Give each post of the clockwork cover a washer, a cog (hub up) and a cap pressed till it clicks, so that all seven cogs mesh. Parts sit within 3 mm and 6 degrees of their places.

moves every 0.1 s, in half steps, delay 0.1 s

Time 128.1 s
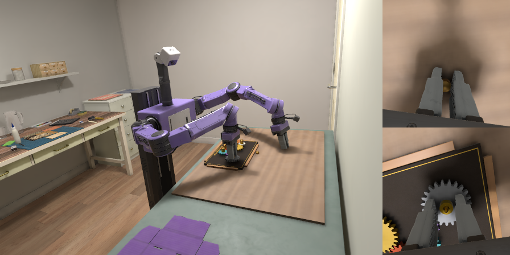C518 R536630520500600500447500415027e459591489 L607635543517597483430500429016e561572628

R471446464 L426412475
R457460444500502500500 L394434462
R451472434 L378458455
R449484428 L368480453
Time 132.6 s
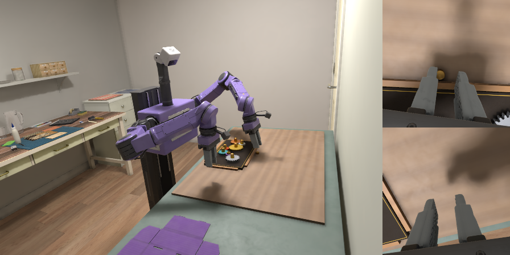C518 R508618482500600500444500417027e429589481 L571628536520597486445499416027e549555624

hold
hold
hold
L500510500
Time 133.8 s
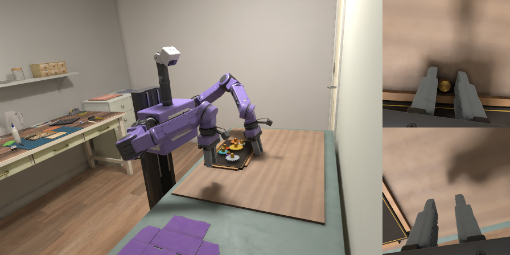C518 R508618482500600500444500417027e429589481 L572636536521597487446500416027e550557623

L501500502500500500474
hold
hold
hold
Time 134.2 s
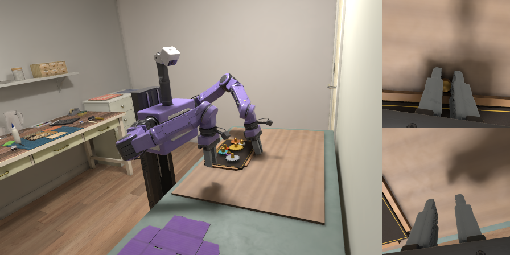C518 R508618482500600500444500417027e429589481 L572636537521597487446500416016e550557623

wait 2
L494466499
L486432499
L458410493e478464511
L426410488
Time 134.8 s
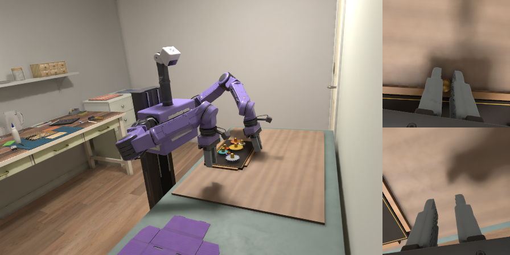C518 R508618482500600500444500417027e429589481 L571630536521597487446500416016e549556624

L394434481500500500500
L374460479
R499500498 L363488478
L364506479
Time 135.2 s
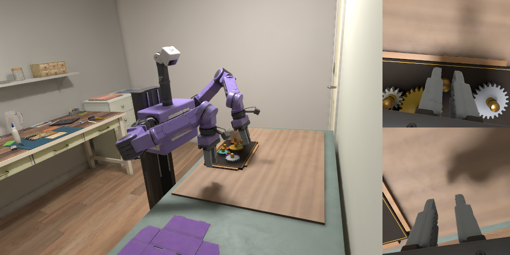C518 R508618482500600500444500417027e429589481 L551620533521597487446500416016e541547622

L388524483
L419532489
L454528494
hold
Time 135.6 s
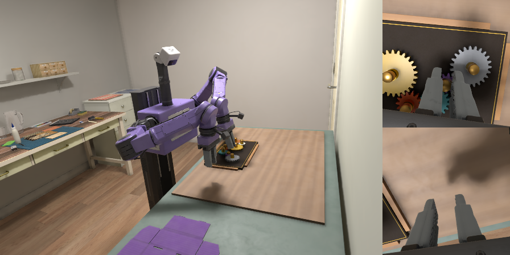C518 R508618482500600500444500417027e429589481 L537623531521597487446500416016e535546618

hold
hold
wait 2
L500502500
L500504500
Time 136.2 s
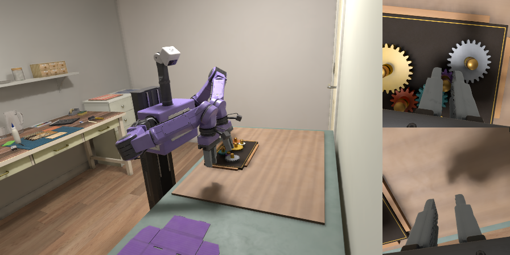C518 R508618482500600500444500417027e429589481 L535625530521597487446500416016e534546617

L500508500
L500510500
L500510500
L500508500
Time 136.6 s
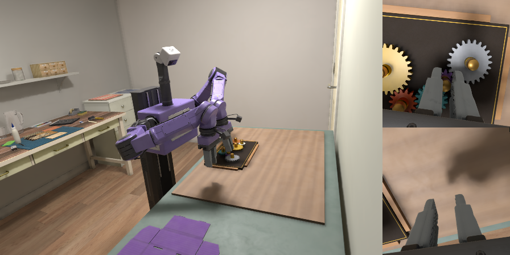C518 R508618482500600500444500417027e429589481 L535626530521597487446500416016e534546617

L500506500
hold
L500502500500500500511
hold
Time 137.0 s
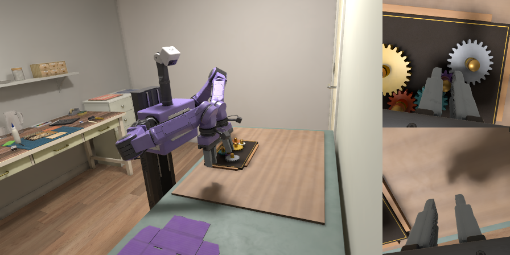C518 R508618482500600500444500417027e429589481 L535627530521597487446500416018e534546616

hold
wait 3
L501474492502500506500
L500454482507500512473
L502456462513500523500
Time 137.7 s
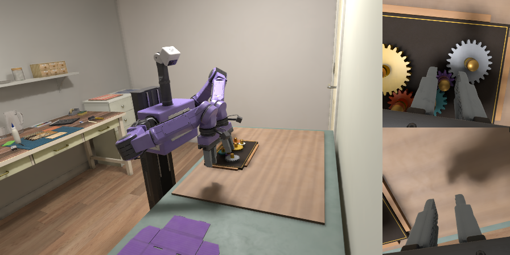C518 R508618482500600500444500417027e429589481 L535625530520597487446500416027e534546616

L504476451520500530500
L502504449518500529500
L503522459515500524500
L501522476
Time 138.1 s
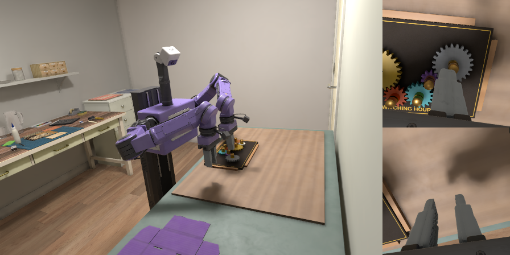C518 R508618482500600500444500417027e429589481 L536622522505600497446500416000e535554608

L501514489504500507500
hold
hold
hold
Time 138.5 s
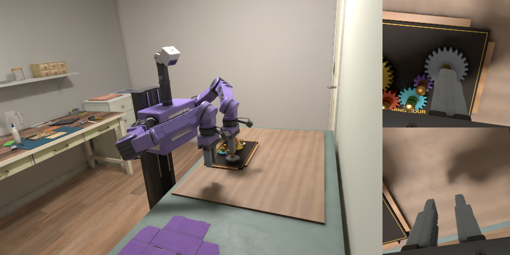C518 R508618482500600500444500417027e429589481 L536624520500600500446500416000e535559604

hold
L498508501
L498518501
L500528500
L500530500
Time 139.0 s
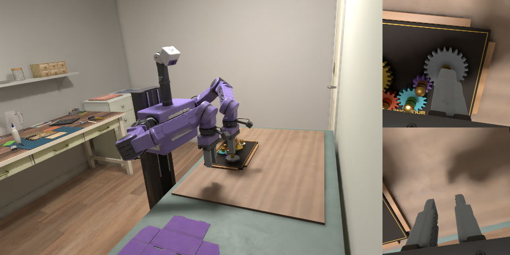C518 R508618482500600500444500417027e429589481 L536625520500600500446500416000e535560604

L500530500
hold
hold
hold
hold
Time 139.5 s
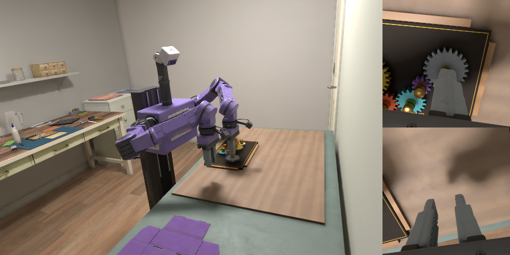C518 R508618482500600500444500417027e429589481 L536625520501600498447499415000e535560604

L501510502
L501494504
L495488522e509486521
L490484544
L485488564
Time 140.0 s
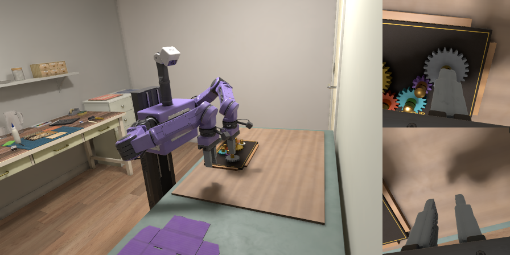C518 R508618482500600500444500417027e429589481 L535625521500600500446500416000e535559604

L483496568
L488510549
L493520526
L498528510
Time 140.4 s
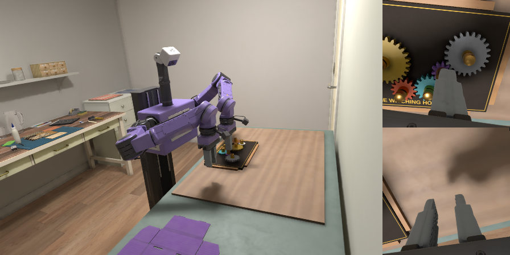C518 R508618482500600500444500417027e429589481 L533624530500600499446499416000e539553613

L500530503
L500530503
L500526503
L500512503
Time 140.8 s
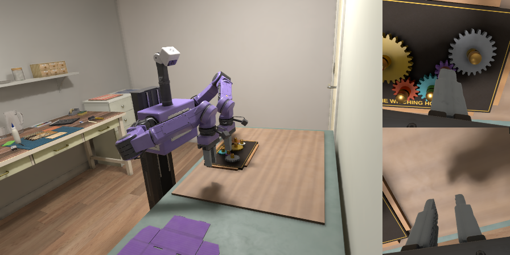C518 R508618482500600500444500417027e429589481 L533625531501600498447499415000e539553614

L498494504
L488488517
L478486533
L470488545
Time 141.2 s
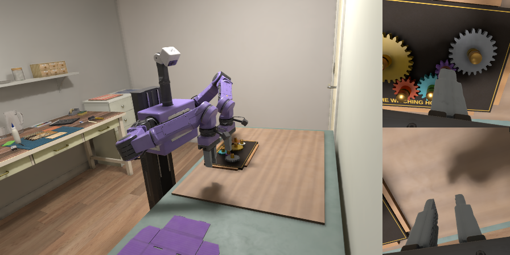C518 R508618482500600500444500417027e429589481 L533625532500600500446500416000e539552614

L468498547
L477510532
L488520517
L495526507
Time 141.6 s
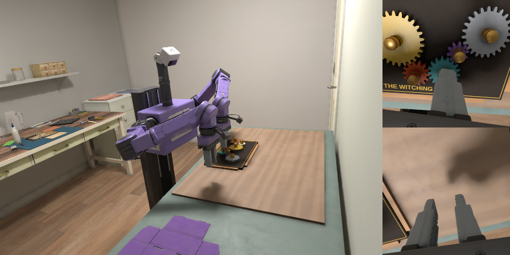C518 R508618482500600500444500417027e429589481 L528624539500600499446500416000e539548620

L497530503
hold
L498528501
L498512501
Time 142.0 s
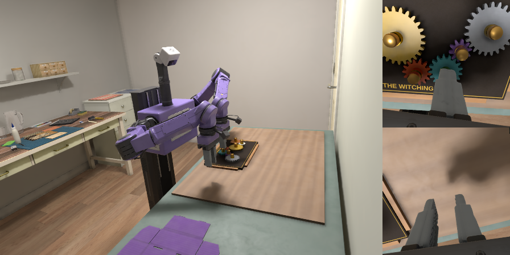C518 R508618482500600500444500417027e429589481 L527625539501600498447499415000e539548620

L499496506
L505488522
L513486544e519490539
L520488559
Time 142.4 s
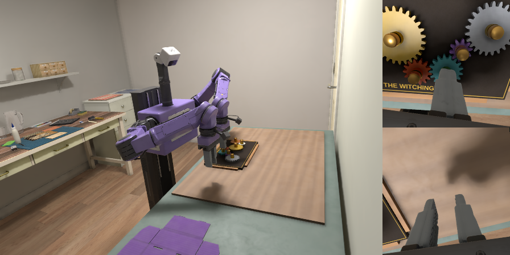C518 R508618482500600500444500417027e429589481 L528625541500600500446500416000e540547623

L521498560
L515510544
L509520524
L502526509
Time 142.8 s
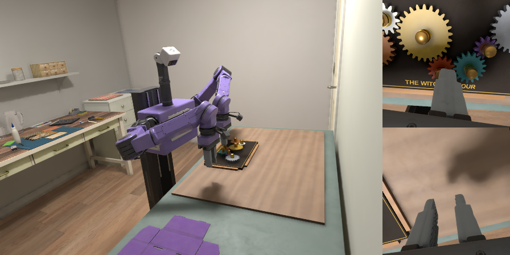C518 R508618482500600500444500417027e429589481 L531625550500600499446499416000e543546630

L501530502
L501530502
L501526502
L501512502
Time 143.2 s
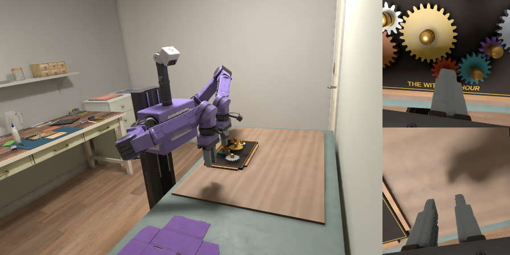C518 R508618482500600500444500417027e429589481 L531625550501600498446499416000e544546630

L505496503
L528488503
L557486503
L577488502
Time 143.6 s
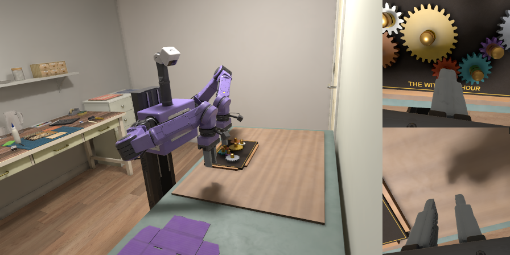C518 R508618482500600500444500417027e429589481 L532625550500600500446500416000e544546630

L579498502
L561512502
L534520501
L513526500
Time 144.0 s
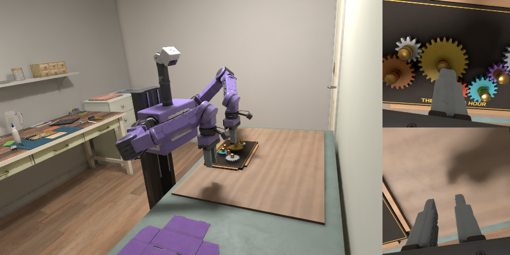C518 R508618482500600500444500417027e429589481 L544624550500600500446500416000e547548632

L503530500
L503532500
L503528500
L504512499
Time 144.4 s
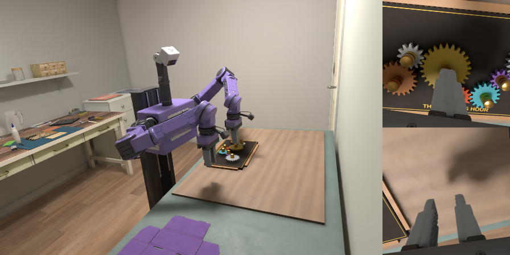C518 R508617482500600500444500417027e429589481 L545625551500600499446499416000e548549632

L508494504
L524488519
L542486538
L550488552e523504554
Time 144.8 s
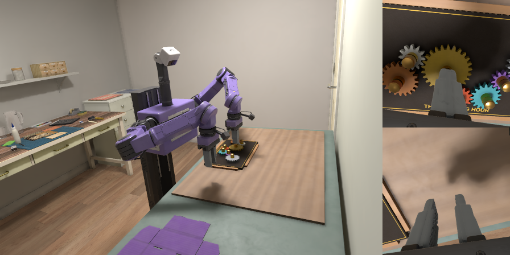C518 R508618482500600500444500417027e429589481 L546625551500600500446500416000e548549633

L551498556
L538510541
L522522521
L508528506
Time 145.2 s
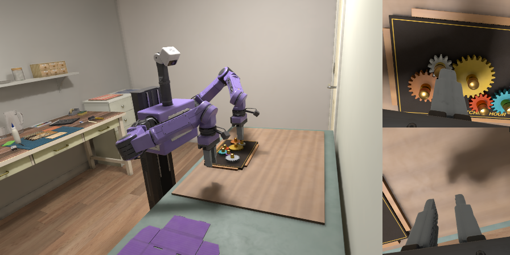C518 R508618482500600500444500417027e429589481 L554624559500600499446499416000e551550641

L501530502
L501532502
L501528502
L501512502
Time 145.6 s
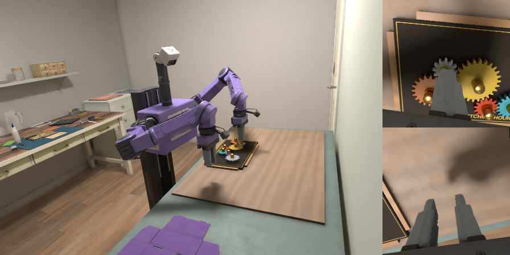C518 R508618482500600500444500417027e429589481 L555625560501600499446499416000e552550642

L499496506
L488488520
L475486539
L465488552
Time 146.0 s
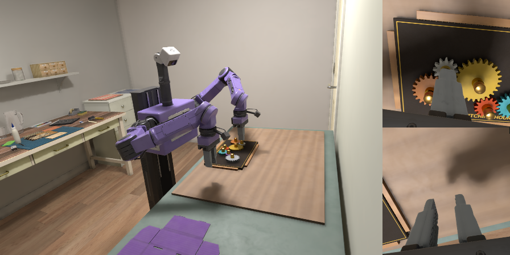C518 R508618482500600500444500417027e429589481 L554625561500600500446500416000e552550642

L461498553
L472510538
L485520520
L494528508
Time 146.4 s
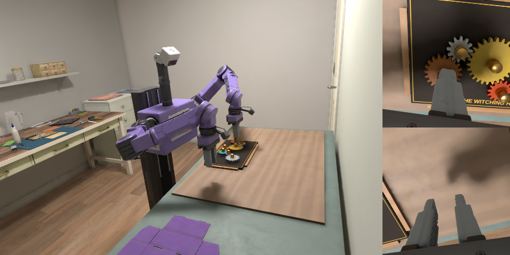C518 R508618482500600500444500417027e429589481 L549624569500600499446500416000e551547650

L498530504
L497532503
hold
hold
